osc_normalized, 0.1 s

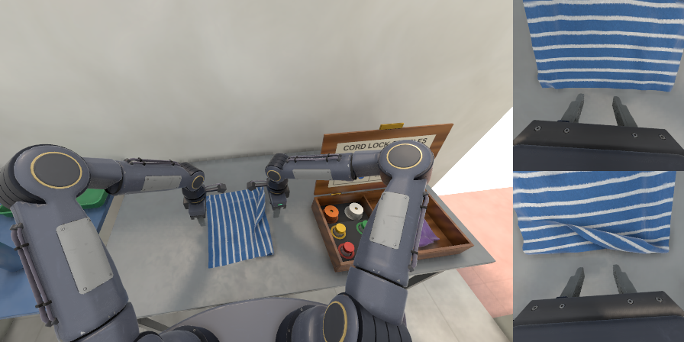R 480 -139 860, 0 0 -100, 100 3 0, 52. L 481 128 860, 0 0 -100, -100 0 0, 52. Base. Head -8 47. Camera 53 -11 1544, 67 -9 -73, -14 -99 0

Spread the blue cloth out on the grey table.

[-0.024, 0.046, -0.001, 0.000, 0.001, 0.169, 0.24, -0.017, -0.007, -0.008, 0.000, 0.000, 0.000, 0.06, 0.000, 0.000, 0.000, 0.000, 0.000]
